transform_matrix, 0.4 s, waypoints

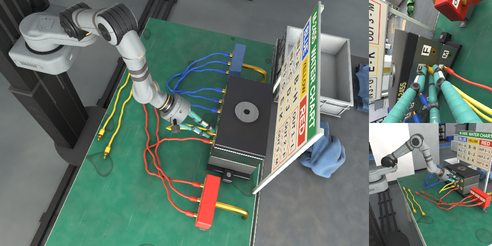R 750 -153 153, 81 -1 -58, -30 -86 -41, 21. Base. Camera 717 -647 1081, -6 48 -88, 97 23 6
matrix: 0.497 -0.301 0.814 0.750 -0.509 -0.861 -0.007 -0.153 0.702 -0.411 -0.581 0.153; gripper: 0.021
base: 0.000 0.000 0.000

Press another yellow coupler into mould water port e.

matrix: 0.497 -0.300 0.814 0.747 -0.509 -0.861 -0.007 -0.152 0.703 -0.411 -0.581 0.154; gripper: 0.036
